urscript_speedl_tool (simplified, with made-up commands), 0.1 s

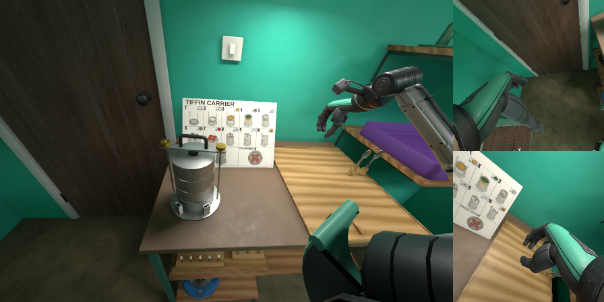R 358 242 489, -1 100 6, 1 -6 100, 24, tips 15 27 124, 24 66 125, 6 66 125, -10 40 66, -22 39 60. L -427 170 95, 0 100 0, 57 0 -82, 96, tips 15 12 123, 21 -106 124, 4 -106 125, -13 -107 122, -28 -104 102. Base. Head -35 29. Camera 499, 5 58 81, 100 -8 0

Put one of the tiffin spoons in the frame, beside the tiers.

right: speedl(in_tool([-0.230, 0.041, 0.044, -0.01, 0.00, -0.04]), a=5)
right: rq_move(191)
right: set_thumb([0.000, 0.000, 0.000])
right: set_index([0.000, 0.000, 0.000])
right: set_middle([0.000, 0.000, 0.000])
right: set_ring([0.000, 0.000, 0.000])
right: set_little([0.000, 0.000, 0.000])
left: speedl(in_tool([0.000, 0.000, 0.000, 0.00, 0.00, 0.00]), a=5)
left: rq_move(0)
left: set_thumb([0.000, 0.000, 0.000])
left: set_index([0.000, 0.000, 0.000])
left: set_middle([0.000, 0.000, 0.000])
left: set_ring([0.000, 0.000, 0.000])
left: set_little([0.000, 0.000, 0.000])
set_base([0.000, 0.000, 0.00])
set_head([0.00, 0.00])
